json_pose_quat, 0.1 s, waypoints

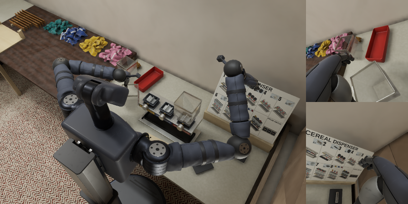R 588 -358 456, -3 -2 -100, 87 -50 -2, 96, tips 15 -19 119, 21 112 120, 4 113 121, -13 113 118, -28 110 98. L 499 295 206, 0 0 -100, -83 -55 0, 96, tips 15 24 116, 21 -118 116, 4 -119 118, -13 -120 114, -28 -115 95. Base. Camera -247 -472 1337, 49 38 -78, 56 -83 -5
{"right": {"position": [0.588, -0.358, 0.456], "rotation": [0.001, -0.865, -0.502, 0.019], "gripper": 0.096, "thumb": [0.015, -0.019, 0.119], "index": [0.021, 0.112, 0.120], "middle": [0.004, 0.113, 0.121], "ring": [-0.013, 0.113, 0.118], "little": [-0.028, 0.110, 0.098]}, "left": {"position": [0.499, 0.295, 0.206], "rotation": [0.001, 0.881, -0.472, 0.000], "gripper": 0.096, "thumb": [0.015, 0.024, 0.116], "index": [0.021, -0.118, 0.116], "middle": [0.004, -0.119, 0.118], "ring": [-0.013, -0.120, 0.114], "little": [-0.028, -0.115, 0.095]}, "base": [0.000, 0.000, 0.000]}

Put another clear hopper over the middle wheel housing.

{"right": {"position": [0.588, -0.359, 0.456], "rotation": [-0.001, -0.865, -0.502, 0.015]}, "left": {"position": [0.499, 0.293, 0.194], "rotation": [-0.003, 0.882, -0.472, -0.001], "index": [0.021, -0.118, 0.117], "middle": [0.004, -0.118, 0.118], "little": [-0.028, -0.115, 0.094]}}
